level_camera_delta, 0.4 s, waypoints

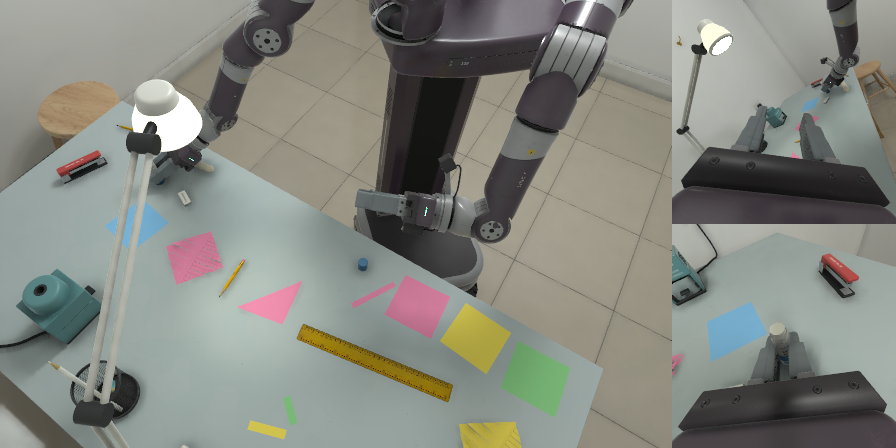R -441 861 693, -77 49 -40, -46 1 89, 17. L 49 655 472, -98 -3 19, 10 76 64, 47. Camera 895, 0 84 54, 100 0 0

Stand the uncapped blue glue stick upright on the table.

R501503499501500499483 L499500500500500500500
